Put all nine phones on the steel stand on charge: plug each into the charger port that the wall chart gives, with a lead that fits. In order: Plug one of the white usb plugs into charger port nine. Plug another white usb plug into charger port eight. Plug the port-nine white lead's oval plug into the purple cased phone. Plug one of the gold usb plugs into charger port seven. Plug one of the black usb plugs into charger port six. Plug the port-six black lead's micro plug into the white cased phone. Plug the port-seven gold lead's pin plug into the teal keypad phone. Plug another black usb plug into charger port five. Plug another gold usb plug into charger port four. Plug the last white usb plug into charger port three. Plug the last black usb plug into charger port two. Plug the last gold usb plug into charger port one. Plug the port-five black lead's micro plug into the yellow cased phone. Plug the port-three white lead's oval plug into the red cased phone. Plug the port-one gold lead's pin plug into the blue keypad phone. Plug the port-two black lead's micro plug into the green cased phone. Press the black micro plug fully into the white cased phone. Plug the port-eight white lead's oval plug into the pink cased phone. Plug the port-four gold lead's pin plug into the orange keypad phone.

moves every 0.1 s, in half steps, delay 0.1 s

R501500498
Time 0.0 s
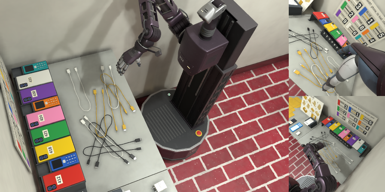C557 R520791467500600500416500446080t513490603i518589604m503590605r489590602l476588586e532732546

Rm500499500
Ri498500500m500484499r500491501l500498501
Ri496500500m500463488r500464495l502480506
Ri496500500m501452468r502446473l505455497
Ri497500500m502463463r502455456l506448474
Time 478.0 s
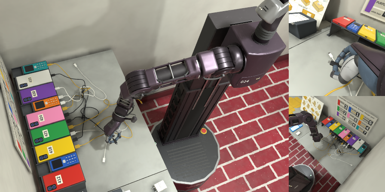C557 R507844399523591465417500445002t515529590i516548592m506538552r492535548l482534543e525742415

hold
hold
R501498498
R498496499502508501500
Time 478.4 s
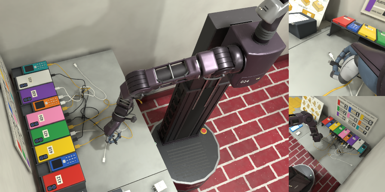C557 R507844399524590464417500445002t515529590i515548592m506538552r491536547l482535542e525742415

R493492501502518501500
R491490500500528500500
R487490500499536502500
R485490499500538500500
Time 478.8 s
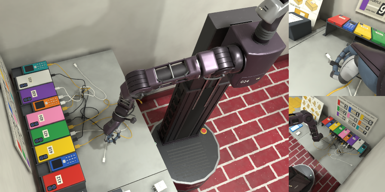C557 R506843399519591462411500455002t515529590i515548592m506538552r491536547l482535542e525740414

R484490500500538500500
R484488500500538500500
R485488499502540501500
R483490498502540501500
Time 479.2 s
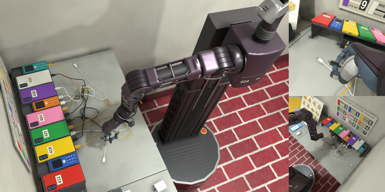C557 R502841399509590458402500481002t515529590i515548592m506538552r491536547l482535542e525738413

R483492498499538502500
R482492499499538502500
R482490499500538500500
R483490498500538500500
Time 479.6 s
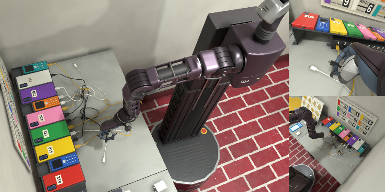C557 R497839399496590457400500509002t515529590i515548592m506538552r491536547l482535542e525735411

R481492497502538501500
R481492497502538501500
R480492498500538500500
R480492498500538500500
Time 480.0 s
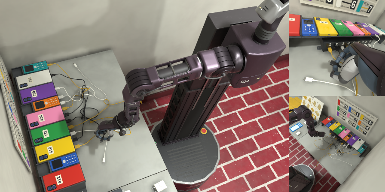C557 R492838399485591460406500535002t515529590i515548592m506538552r491536547l482535542e525733410

R480494496500538500500
R480494496502538501500
R479494498502538501500
R479494498500538500500
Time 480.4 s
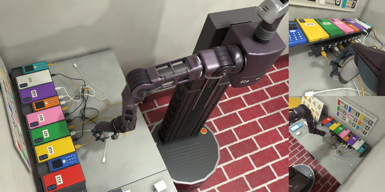C557 R487837398475591466419500559002t515529590i515548592m506538552r491536547l482535542e525733409

R479494498499538502500
R484496496500534500500
R488496498500530500500
R489496499500522500500
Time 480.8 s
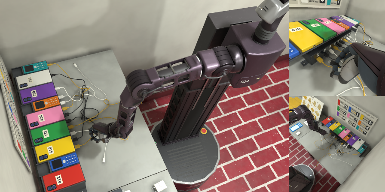C557 R483836398467591474438500578002t515529590i515548592m506538552r491536547l482535542e526734408

R492496498500516500500
hold
R500498500
hold
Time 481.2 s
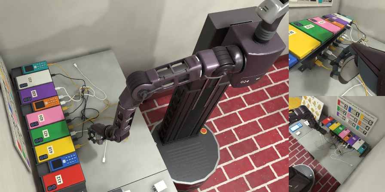C557 R480835398464591478448500585002t515529590i515548592m506538552r491536547l482535542e526735408

hold
hold
hold
hold
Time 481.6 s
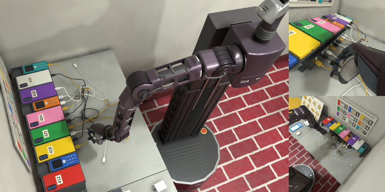C557 R480835398464591478447500585002t515529590i515548592m506538552r491536547l482535542e526735408

R504498502
R505498503 B500498500
R509498505502502501500 B500496501
R511500506 B501495501
